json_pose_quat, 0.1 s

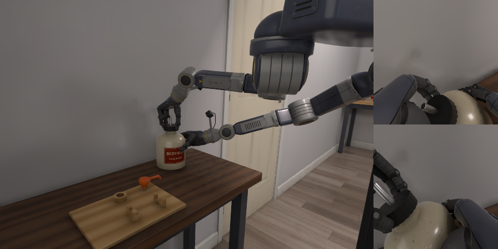R 591 281 90, -5 91 -40, 100 5 0, 96, tips 15 -20 119, 21 113 120, 4 112 123, -12 110 120, -28 103 103. L 588 302 180, 0 -1 -100, -89 -45 0, 55, tips 16 -13 124, 24 -83 126, 6 -82 126, -10 -43 56, -22 -42 51. Base. Camera -332 590 415, 91 -36 -23, -36 -93 1
{"right": {"position": [0.591, 0.281, 0.090], "rotation": [0.397, -0.578, -0.606, -0.374], "gripper": 0.096, "thumb": [0.015, -0.020, 0.119], "index": [0.021, 0.113, 0.120], "middle": [0.004, 0.112, 0.123], "ring": [-0.012, 0.110, 0.120], "little": [-0.028, 0.103, 0.103]}, "left": {"position": [0.588, 0.302, 0.180], "rotation": [0.003, 0.851, -0.526, 0.002], "gripper": 0.055, "thumb": [0.016, -0.013, 0.124], "index": [0.024, -0.083, 0.126], "middle": [0.006, -0.082, 0.126], "ring": [-0.010, -0.043, 0.056], "little": [-0.022, -0.042, 0.051]}, "base": [0.000, 0.000, 0.000]}

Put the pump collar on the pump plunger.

{"right": {"position": [0.591, 0.281, 0.089], "rotation": [0.396, -0.578, -0.607, -0.375], "thumb": [0.014, -0.016, 0.120], "index": [0.021, 0.106, 0.123], "middle": [0.004, 0.109, 0.123]}, "left": {"position": [0.587, 0.302, 0.178], "rotation": [0.004, 0.729, -0.685, 0.001], "gripper": 0.040, "thumb": [0.015, -0.023, 0.123], "index": [0.023, -0.078, 0.126], "middle": [0.006, -0.075, 0.125], "ring": [-0.010, -0.043, 0.055], "little": [-0.021, -0.042, 0.051]}}
